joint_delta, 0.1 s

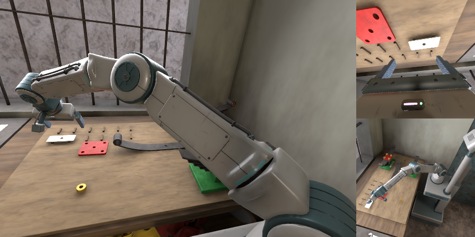R joints -38 63 24 50 -58 58 -103, 647 504 97, 56 -4 -83, 7 100 0, 110. Torso joints 495. Base. Camera -32 256 462, 86 -27 -44, -25 -96 11

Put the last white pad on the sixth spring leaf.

R480559494430483473467500 B500500500
